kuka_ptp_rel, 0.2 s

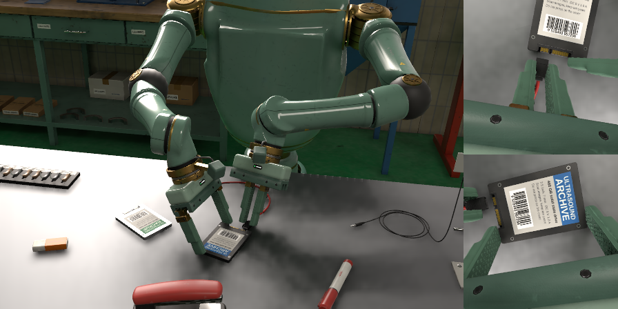R joints 79 6 -56 49 -139 92 -70, 666 -22 16, 10 41 -91, 97 -25 -1, 99. L joints 89 21 -90 92 -152 84 37, 604 38 18, 45 -13 -88, -26 -96 0, 13. Torso joints 229. Camera 1429 174 595, -87 -18 -46, -22 98 2

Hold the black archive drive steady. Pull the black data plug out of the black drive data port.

R: PTP_REL {A1 -0.01, A2 -0.01, A3 0.00, A4 -0.11, A5 0.04, A6 -0.05, A7 -0.07}
R: GRIP(88.7)
L: PTP_REL {A1 1.66, A2 0.94, A3 0.26, A4 2.51, A5 0.60, A6 1.98, A7 0.08}
L: GRIP(0.0)
